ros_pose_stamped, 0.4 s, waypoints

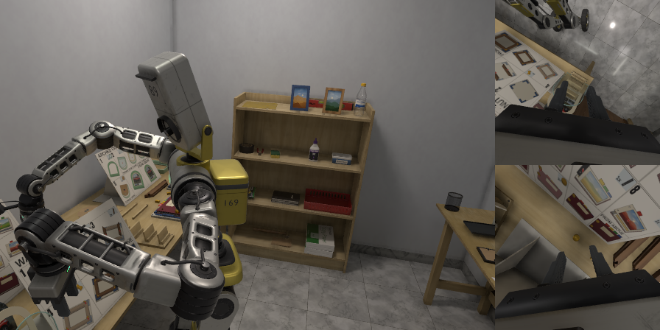R 550 -87 176, 11 4 -99, 46 -89 2, 45. L 338 368 311, -5 -26 -97, 19 95 -26, 36. Base. Camera 149 1017 846, -25 -91 -34, -97 25 6
right_pose: {position: {x: 0.5502, y: -0.0865, z: 0.1758}, orientation: {x: -0.970, y: -0.236, z: -0.059, w: 0.004}}
right_gripper: {position: 0.0451}
left_pose: {position: {x: 0.3382, y: 0.3682, z: 0.3112}, orientation: {x: -0.098, y: -0.986, z: 0.131, w: 0.011}}
left_gripper: {position: 0.0359}
base: {forward: 0.0000, left: 0.0000, turn_left: 0.000}

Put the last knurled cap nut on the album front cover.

right_pose: {position: {x: 0.5470, y: -0.0808, z: 0.0309}, orientation: {x: -0.919, y: -0.394, z: 0.000, w: 0.003}}
left_pose: {position: {x: 0.3384, y: 0.3682, z: 0.3112}, orientation: {x: -0.098, y: -0.986, z: 0.131, w: 0.011}}
base: {forward: -0.0003, left: 0.0000, turn_left: 0.000}
